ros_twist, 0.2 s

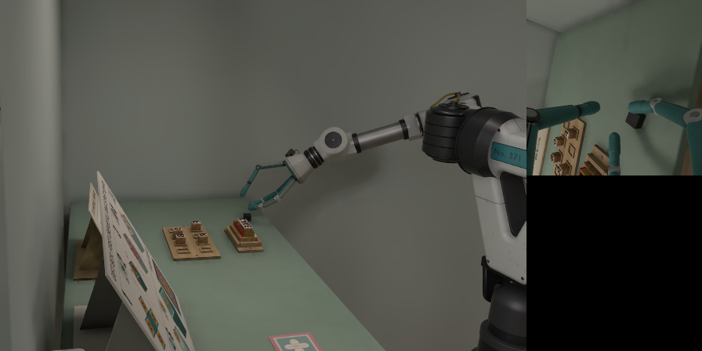R 274 -696 855, 73 -28 -63, -51 39 -76, 41, tips 0 -27 200, 23 13 199, -23 14 199. Base. Camera 911 639 1331, -43 -86 -26, -90 43 8

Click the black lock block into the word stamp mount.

twist: {linear: {x: 0.006, y: 0.009, z: -0.017}, angular: {x: -0.45, y: -0.19, z: 0.24}}
gripper: {position: 0.041}
thumb: {thumb_x: 0.000, thumb_y: 0.000, thumb_z: 0.000}
index: {index_x: 0.000, index_y: 0.000, index_z: 0.000}
middle: {middle_x: 0.000, middle_y: 0.000, middle_z: 0.000}
cmd_vel: {linear: {x: 0.000, y: 0.000}, angular: {z: 0.00}}
